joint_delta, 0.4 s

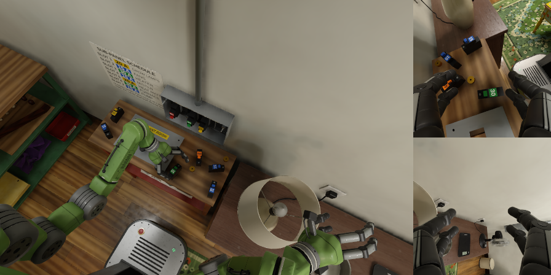R joints 41 7 60 101 43 -121 66, 479 -540 1369, 72 -61 -33, -4 -51 86, 90, tips 18 -53 146, 18 53 147, -18 53 147, -18 -53 147. L joints -7 -4 49 68 91 -136 48, 496 -6 990, -4 -61 -79, -92 34 -21, 91, tips 18 53 147, 18 -53 147, -18 -53 146, -18 53 146. Torso joints 768. Base. Camera 296 -211 1972, 36 14 -92, 45 -89 4

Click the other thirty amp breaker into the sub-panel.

R500499501501501499502501t500500500i500501499m500501499r500499499 L477578490356511431571500t500500500i500500500m500500500r500500500 B500500500
